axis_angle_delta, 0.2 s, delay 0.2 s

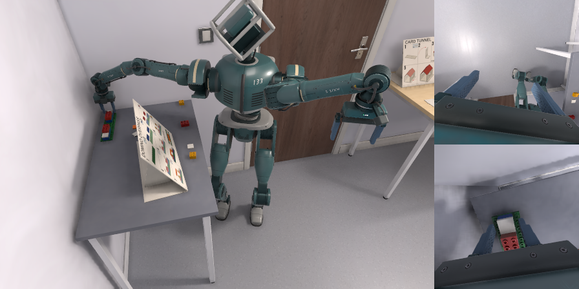R -25 -818 39, 0 -1 -100, -38 93 -1, 49. L 424 391 377, 0 0 -100, 0 -100 0, 110. Base. Camera 1144 105 947, -72 -16 -67, -20 98 -3

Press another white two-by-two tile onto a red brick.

right position: 0.2 0.5 2.8; rotation: -0.01 -0.10 1.00 0.5
